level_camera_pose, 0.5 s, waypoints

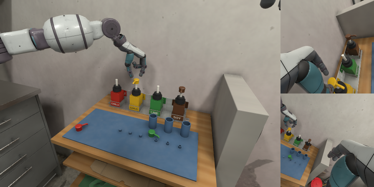R 174 -37 209, 0 100 0, 46 0 89, 119, tips 21 -14 152, 30 130 154, 6 130 155. L -16 258 755, 1 100 1, -92 2 -40, 15, tips 21 -34 153, 23 -84 155, 9 -54 93. Camera 472, 1 44 90, 100 -2 0
R544491302500600500546500589119t500500500i500500500m500500500 L496565439501600501408502460015t500500500i500500500m500500500

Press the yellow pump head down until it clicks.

L495565439501600501408502460005t500492500i501508500
